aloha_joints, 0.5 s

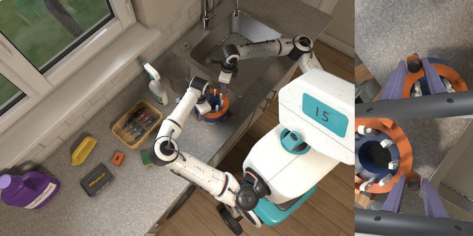R joints 96 23 -84 89 95 -98 -147, 479 -82 108, 0 0 -100, 55 -84 0, 35. L joints 117 29 -110 100 -68 80 146, 443 110 108, 0 0 -100, 99 -16 0, 35. Torso joints 376. Base. Camera 39 439 1211, 37 -20 -91, -60 -79 -8
[2.046, 0.498, -1.923, 1.751, -1.179, 1.397, 2.551, 0.28, 1.676, 0.406, -1.468, 1.549, 1.663, -1.718, -2.566, 0.28, 0.376, 0.000, 0.000, 0.000]

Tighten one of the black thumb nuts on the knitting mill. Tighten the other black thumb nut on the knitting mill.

[2.045, 0.499, -1.921, 1.752, -1.181, 1.398, 2.540, 0.00, 1.677, 0.406, -1.469, 1.550, 1.663, -1.717, -2.556, 0.00, 0.376, 0.000, 0.000, 0.000]
